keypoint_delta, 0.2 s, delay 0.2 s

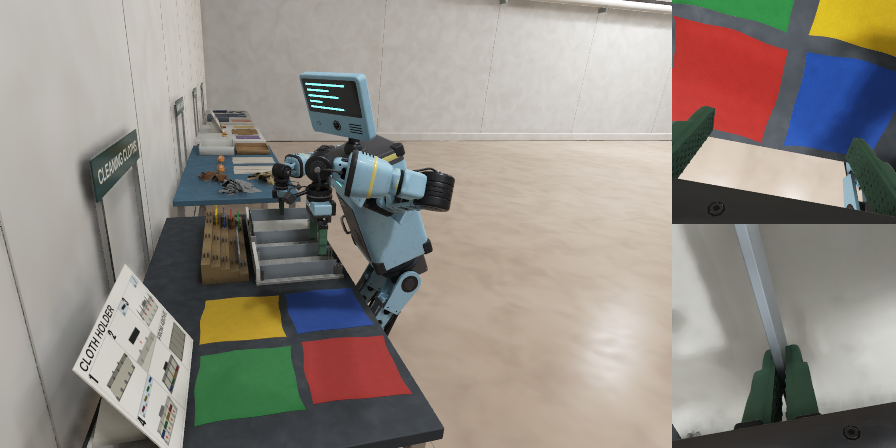R -246 655 1941, -1 100 0, 25 0 -97, 5. L -34 432 1042, 0 100 0, -24 0 97, 110. Base. Camera 743, 1 34 94, 100 -4 0

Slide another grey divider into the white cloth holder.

R500505499500500496498500505 L500500500 B500500500
